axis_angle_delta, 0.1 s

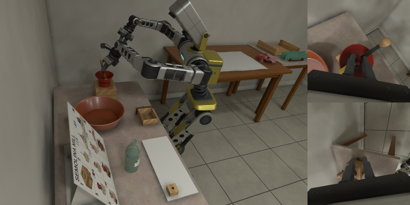R 507 -316 244, 46 25 -85, -75 -40 -52, 22. L 590 -24 206, 47 -28 -84, -50 -87 1, 20. Base. Camera 472 1246 856, -14 -81 -57, -99 9 12

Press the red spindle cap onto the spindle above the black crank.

right position: 0.0 0.0 0.0
left position: -0.1 0.4 -0.3; rotation: 0.76 0.65 0.01 0.6; gripper: 0.0
base: 0.0 0.0 0.0
